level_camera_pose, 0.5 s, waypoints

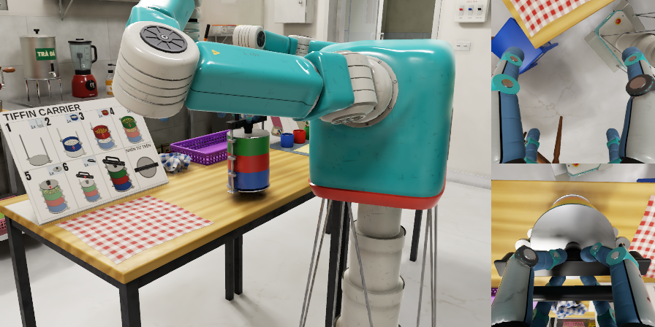R 8 240 1239, -1 100 1, -99 -1 -11, 26, tips 0 -19 121, 20 0 122, 0 21 122, -22 0 122. L -111 145 840, 0 100 1, 40 -1 92, 126, tips 0 73 123, 73 0 123, 0 -73 123, -73 0 123. Base. Camera 469, 0 29 96, 100 0 0
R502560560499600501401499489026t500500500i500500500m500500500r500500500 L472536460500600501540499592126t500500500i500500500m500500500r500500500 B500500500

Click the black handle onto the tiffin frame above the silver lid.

R528559601499600501401499489011t500533473i456502457m500455456r545500457
